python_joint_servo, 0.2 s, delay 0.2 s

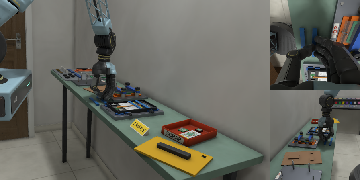R joints -34 34 13 116 -14 31 42, 479 405 31, 0 0 -100, 97 25 0, 0, tips 0 -9 175, 30 6 177, 0 8 178, -30 6 177. Torso joints 469. Camera 334 -782 360, 25 94 -23, 97 -23 8
arm.servo_j([-0.587, 0.592, 0.225, 2.026, -0.248, 0.549, 0.733])
arm.gripper.move(0.000)
arm.move_thumb(0.000, -0.009, 0.175)
arm.move_index(0.030, 0.006, 0.177)
arm.move_middle(0.000, 0.008, 0.178)
arm.move_ring(-0.030, 0.006, 0.177)
torso.move(0.469)

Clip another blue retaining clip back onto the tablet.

arm.servo_j([-0.580, 0.569, 0.233, 2.025, -0.239, 0.572, 0.725])
arm.move_thumb(0.000, 0.022, 0.155)
arm.move_index(0.030, -0.011, 0.169)
arm.move_middle(0.000, -0.010, 0.169)
arm.move_ring(-0.030, -0.010, 0.169)
